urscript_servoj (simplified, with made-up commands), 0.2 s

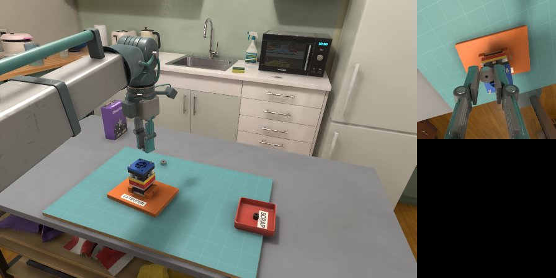R joints -2 98 128 128 0 -97 -158, 760 32 942, 0 1 -100, -34 -94 -1, 19. Torso joints 585. Camera 258 -292 1271, 85 26 -47, 31 -95 4
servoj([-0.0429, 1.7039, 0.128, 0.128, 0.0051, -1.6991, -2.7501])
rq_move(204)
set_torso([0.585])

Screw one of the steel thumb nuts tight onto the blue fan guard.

servoj([-0.0130, 1.7021, 0.118, 0.118, -0.0022, -1.7019, -2.9116])
rq_move(220)
